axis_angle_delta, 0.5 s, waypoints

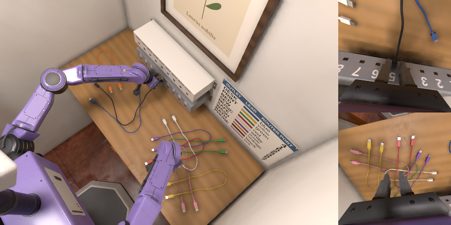R 520 -138 173, 11 0 -99, 0 100 0, 26. L 730 236 125, 50 0 -87, -1 100 0, 27. Base. Camera 355 -303 1220, 26 31 -91, 78 -63 1

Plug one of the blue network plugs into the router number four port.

right position: -0.1 0.0 0.0
left position: -4.3 1.1 4.4; rotation: 0.00 -0.06 1.00 5.2
base: 0.0 0.0 0.0
